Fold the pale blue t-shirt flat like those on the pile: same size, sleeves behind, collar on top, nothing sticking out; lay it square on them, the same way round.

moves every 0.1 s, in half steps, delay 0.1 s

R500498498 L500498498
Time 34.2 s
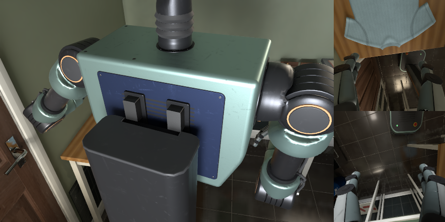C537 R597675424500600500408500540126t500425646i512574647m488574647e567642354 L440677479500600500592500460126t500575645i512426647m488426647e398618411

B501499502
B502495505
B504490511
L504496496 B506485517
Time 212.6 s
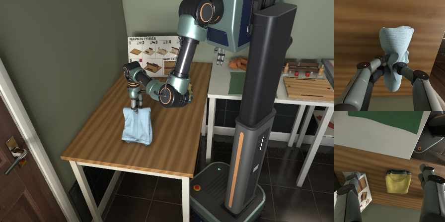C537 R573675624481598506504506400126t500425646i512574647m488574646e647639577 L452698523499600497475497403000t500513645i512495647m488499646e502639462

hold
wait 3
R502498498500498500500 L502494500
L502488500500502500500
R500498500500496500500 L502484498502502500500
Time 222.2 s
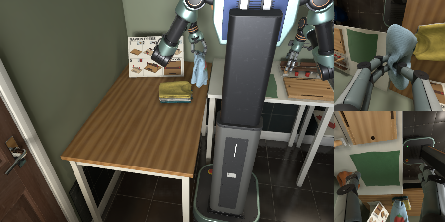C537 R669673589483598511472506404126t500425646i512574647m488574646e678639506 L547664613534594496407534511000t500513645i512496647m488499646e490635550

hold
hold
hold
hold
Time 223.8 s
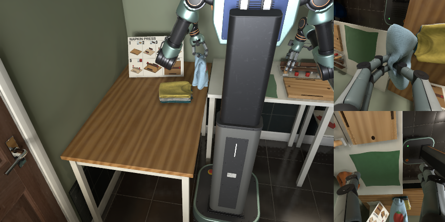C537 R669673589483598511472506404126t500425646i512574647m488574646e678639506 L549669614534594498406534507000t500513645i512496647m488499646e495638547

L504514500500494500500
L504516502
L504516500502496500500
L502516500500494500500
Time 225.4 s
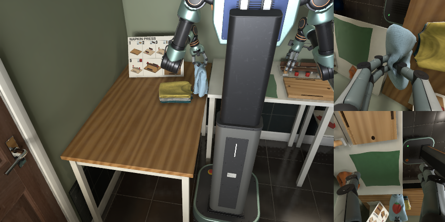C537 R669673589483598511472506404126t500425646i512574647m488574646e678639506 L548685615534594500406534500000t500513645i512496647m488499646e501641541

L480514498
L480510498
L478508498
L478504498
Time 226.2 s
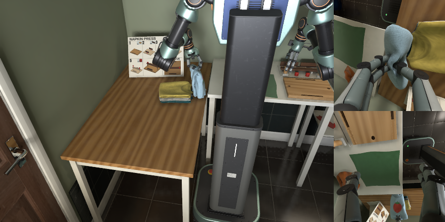C537 R669673589483598511472506404126t500425646i512574647m488574646e678639506 L540689615535594500406535500000t500513645i512496647m488499646e490635541

L478500498
L478500498
L478502496500500498500
L480500496
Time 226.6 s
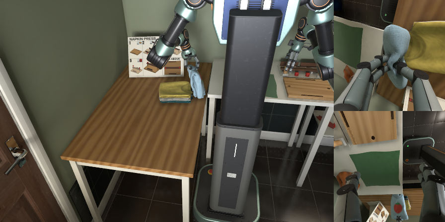C537 R669673589483598511472506404126t500425646i512574647m488574646e678639506 L536690615535594500406535500000t500513645i512496647m488499646e486633541

L480500496500500498500
L482500496
L482502498500500498500
L482500498
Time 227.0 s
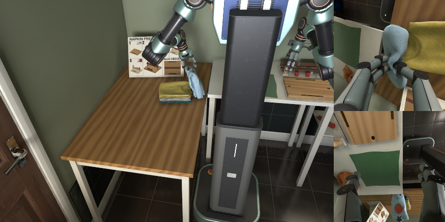C537 R669673589483598511472506404126t500425646i512574647m488574646e678639506 L532690614537593500407537500000t500513645i512496647m488499646e480629541

L482500496500500498500
L484500496
L484500496500500498500
L484500496
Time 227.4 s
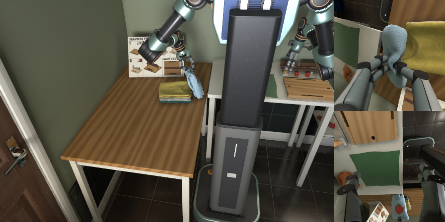C537 R669673589483598511472506404126t500425646i512574647m488574646e677639506 L528691614538593500407538500000t500513645i512496647m488499646e475624542

L486500496
L486500496500500498500
L488500497
L492498497
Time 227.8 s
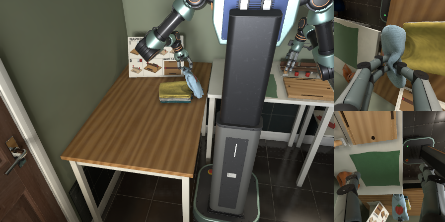C537 R669673589483598511472506404126t500425646i512574647m488574646e677639506 L525691614539592500408539500000t500513645i512496647m488499646e473622542

hold
hold
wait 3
L502498498
hold
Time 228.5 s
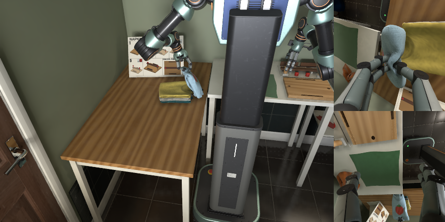C537 R669673589483598511472506404126t500425646i512574647m488574646e677639506 L525691614539592500408539500000t500513645i512496647m488499646e472621542

hold
L500498496
hold
L498498496
L494498497
L488500497500500498500
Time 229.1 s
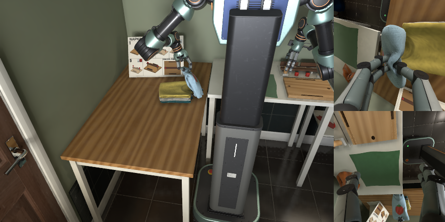C537 R669673589483598511472506404126t500425646i512574647m488574646e677639506 L525691614539592500408539500000t500513645i512496647m488499646e472621542

L484502496
L482502496500500496500
L483502494
L480504496500500496500
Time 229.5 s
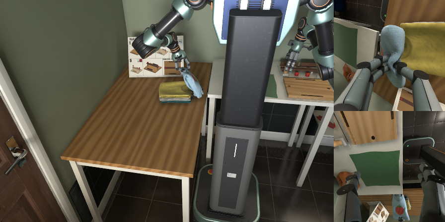C537 R669673589483598511472506404126t500425646i512574647m488574646e677639506 L522692614541591500409541500000t500513645i512496647m488499646e469618542

L480504496
L478504496500500496500
L479504494
L479506494498502496500
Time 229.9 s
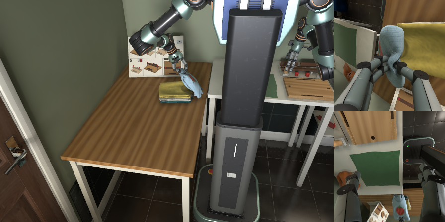C537 R669673589483598511472506404126t500425646i512574647m488574646e677639506 L518693613543590500410543500000t500513645i512496647m488499646e466614543

L478506496
L478506496500500496500
L476506495500500496500
L476508495500500496500
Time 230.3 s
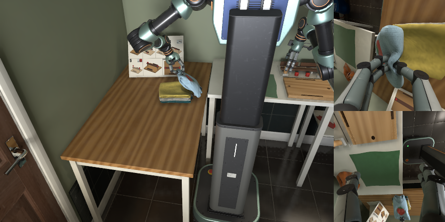C537 R669673589483598511472506404126t500425646i512574647m488574646e677639506 L513694612546589500411546500000t500513645i512496647m488499646e464611543

L476508495500500496500
L476508495501500494500
L478508498
L478510496500500496500
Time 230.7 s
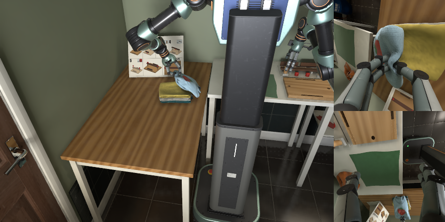C537 R669673589483598511472506404126t500425646i512574647m488574646e677639506 L508697612549587500413549500000t500513645i512496647m488499646e463609544

L480510496500500496500
L480510496501500494500
L480510496501500494500
L480510496500500496500
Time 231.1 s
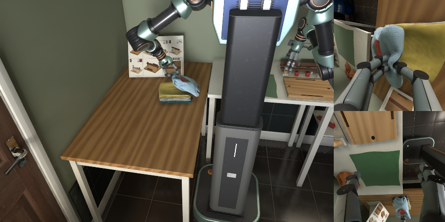C537 R669673589483598511472506404126t500425646i512574647m488574646e677639506 L504699612552586500414552500000t500513645i512496647m488499646e463609544

L480510496500500496500
L482510498500500496500
L484512498500500496500
L486510498
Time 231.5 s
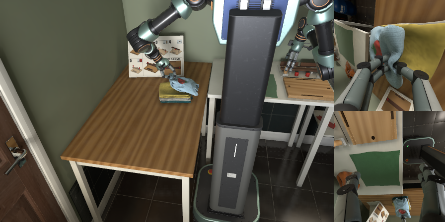C537 R669673589483598511472506404126t500425646i512574647m488574646e677639506 L500702611554584500416554500000t500513645i512496647m488499646e463611544

L486510496500500498500
L486508496500500496500
L486508496
L488506499500500498500
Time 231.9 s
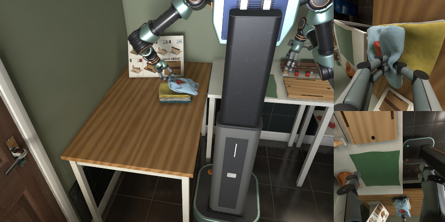C537 R669673589483598511472506404126t500425646i512574647m488574646e677639506 L497704611557582500418557500000t500513645i512496647m488499646e465613544

L494504497
L498500498
hold
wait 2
L498498500500500498500
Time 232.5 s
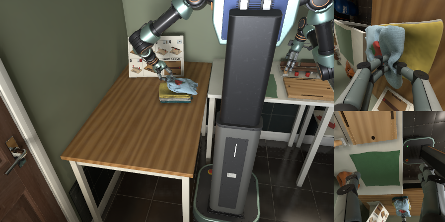C537 R669673589483598511472506404126t500425646i512574647m488574646e677639506 L496705611557582500418557500000t500513645i512496647m488499646e466614545

L496500504
L493502507500500498500
L493502509500500498500
L491502509
